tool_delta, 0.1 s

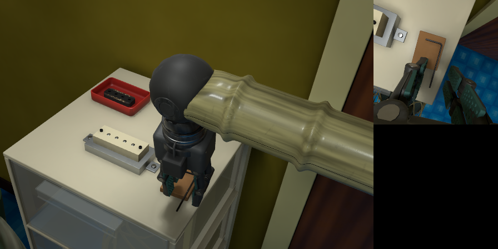R 36 515 477, 8 98 20, 92 0 -39, 40. Camera 1446, 4 63 78, 100 -7 0

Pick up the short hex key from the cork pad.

R494499503500499500474
